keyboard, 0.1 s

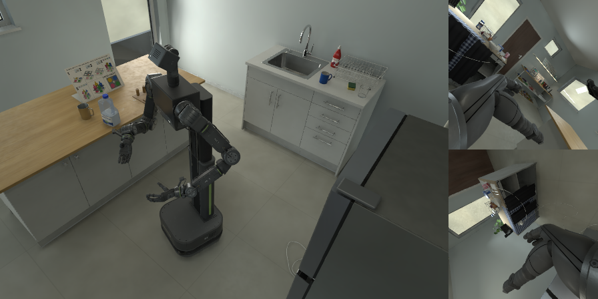R -498 1060 1148, 16 -52 -84, -10 84 -54, 81, tips 13 -10 103, 17 89 104, 3 90 105, -11 90 102, -24 88 86. L -341 1259 1074, -90 1 43, 43 0 90, 81, tips 12 11 103, 18 -89 104, 3 -90 105, -11 -90 102, -23 -87 86. Base. Camera 2287, 2 66 75, 100 -4 0

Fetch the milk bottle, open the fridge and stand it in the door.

R> d1 B 4 -11 -1.9
